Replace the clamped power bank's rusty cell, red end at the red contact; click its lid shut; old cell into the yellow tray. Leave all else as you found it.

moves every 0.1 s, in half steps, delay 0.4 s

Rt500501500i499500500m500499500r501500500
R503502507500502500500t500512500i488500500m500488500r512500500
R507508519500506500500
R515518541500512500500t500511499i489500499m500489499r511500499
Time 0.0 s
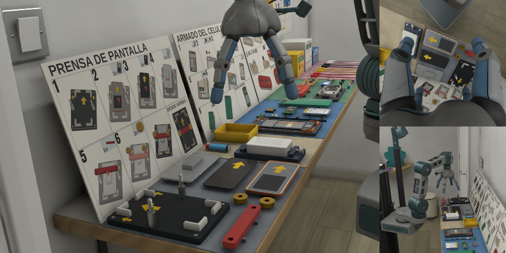C517 R526540445500600500422500438161t500407658i593500658m500593658r407500658e590484470

R524530564500518500500t500511499i490500499m500490499r510500499
R530540581500524500500t500512500i489500500m500489500r511500500
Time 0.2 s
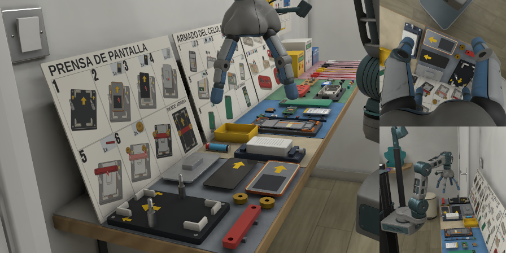C517 R526541445500600500421500438161t500410658i590500658m500590658r410500658e591484470

R532548591500526500500t500512500i488500500m500488500r512500500
R532554593498528501500t500506500i489500500m500489500r511500500
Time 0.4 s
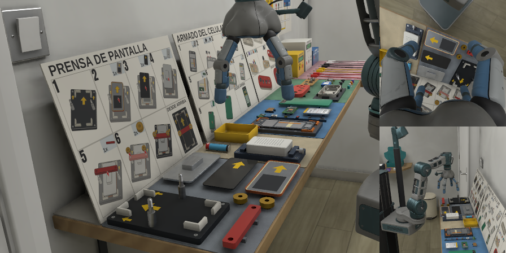C517 R528543451500600500418500443141t500420657i580500658m500580658r420500658e592486471

R532558593498528501500t500505500i495500500m500495500r505500500
R528560581500524500500t500503500i496500500m500496500r504500500
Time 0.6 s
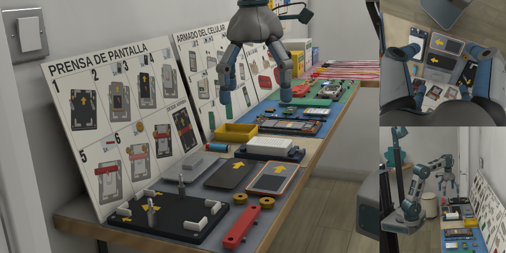C517 R532547460500600501413501450126t500429657i574500658m500574658r426500658e596490473

R522560564500520500500t500507500i492500500m500492500r508500500
R515550541500514500500t500502500i498500500m500498500r502500500
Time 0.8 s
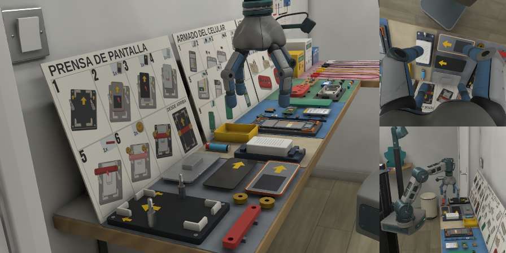C517 R535553469500600500409500459115t500433657i567500657m500567657r433500658e600496474

R508536521
R503520507t500498500i502500500m500502500r498500500
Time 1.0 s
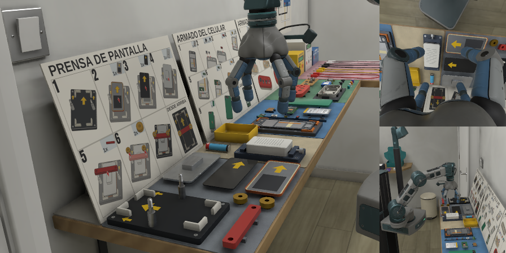C517 R537558476500600500406500465113t500435657i566500658m500566658r434500658e603502475

R501508502
hold
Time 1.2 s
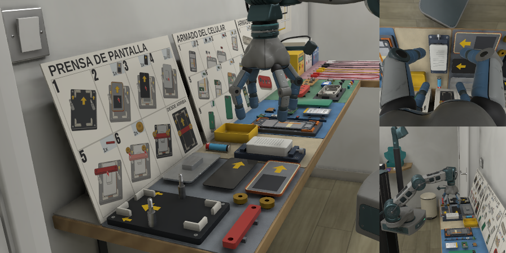C517 R539565481500600500404500471106t500438657i562500658m500562658r438500658e603508475

R500500500
hold
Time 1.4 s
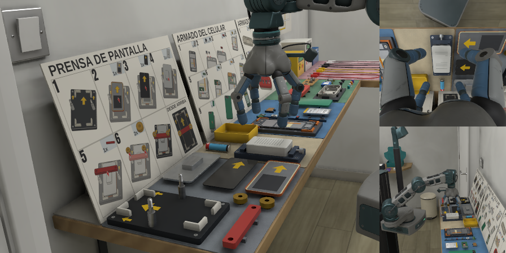C517 R540567481500600500404500471108t500437657i564500658m500564658r436500658e603510475

hold
hold
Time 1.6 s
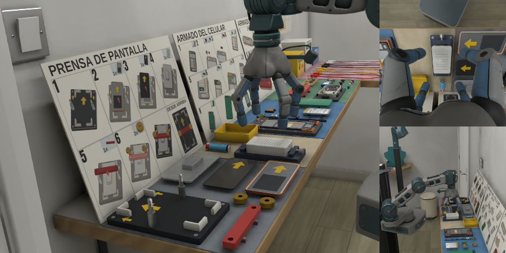C517 R540567481500600500404500471108t500436657i564500658m500564658r436500658e603510475

R501508502
R501520502
R500540504
R500554504
R501556504
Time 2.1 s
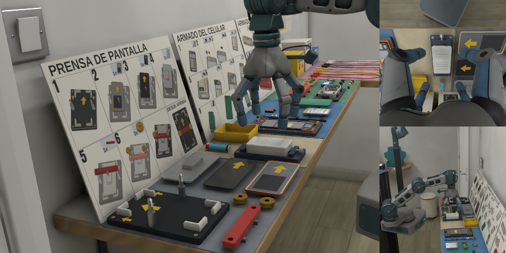C517 R540567481500600500404500471108t500436657i564500658m500564658r436500658e603511475

R500550500
R500538500
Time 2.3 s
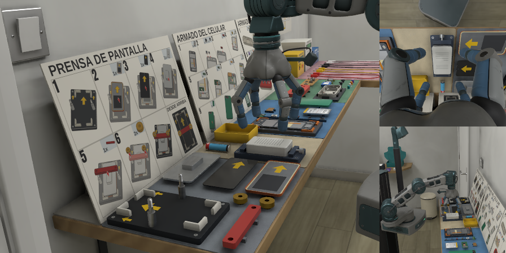C517 R540571482500600500404500471109t500436657i564500658m500564658r436500658e603515475

R500524500
R500510500
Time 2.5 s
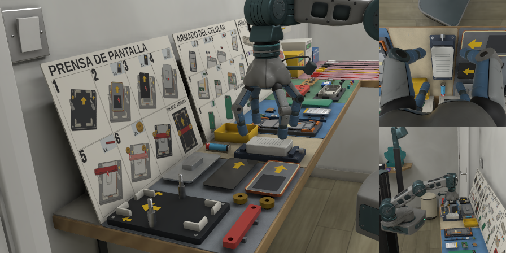C517 R540576482500600500404500471109t500436657i564500658m500564658r436500658e602521474

hold
R500500500
